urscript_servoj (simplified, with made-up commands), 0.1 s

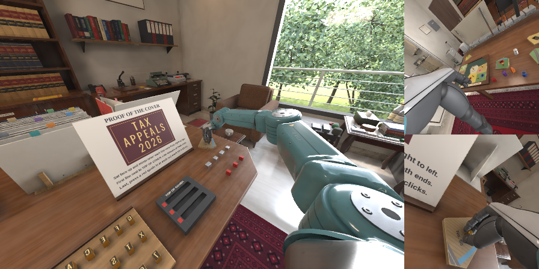R joints 106 65 -106 58 89 -40 15, 642 -588 27, 0 0 -100, 95 -31 0, 6, tips 15 35 125, 24 55 126, 6 57 126. L joints 119 145 -35 119 105 -113 13, 95 539 309, 0 0 -100, -78 -63 0, 96, tips 15 12 123, 21 -106 124, 4 -106 125. Torso joints 153. Base. Head -47 30. Camera 201 -66 468, 59 -63 -50, -73 -68 0
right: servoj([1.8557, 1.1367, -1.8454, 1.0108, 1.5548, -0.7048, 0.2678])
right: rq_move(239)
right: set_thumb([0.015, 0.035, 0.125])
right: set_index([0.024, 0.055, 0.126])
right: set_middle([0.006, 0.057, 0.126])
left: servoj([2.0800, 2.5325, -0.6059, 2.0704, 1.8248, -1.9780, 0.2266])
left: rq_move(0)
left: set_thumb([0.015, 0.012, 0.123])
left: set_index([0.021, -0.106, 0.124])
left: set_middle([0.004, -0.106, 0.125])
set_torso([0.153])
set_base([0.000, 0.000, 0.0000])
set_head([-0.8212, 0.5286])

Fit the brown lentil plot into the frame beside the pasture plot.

right: servoj([1.8532, 1.1357, -1.8460, 1.0092, 1.5549, -0.7018, 0.2677])
right: rq_move(255)
right: set_thumb([0.016, 0.050, 0.120])
right: set_index([0.022, 0.050, 0.124])
right: set_middle([0.006, 0.050, 0.123])
left: servoj([2.0792, 2.5322, -0.6052, 2.0708, 1.8252, -1.9779, 0.2277])
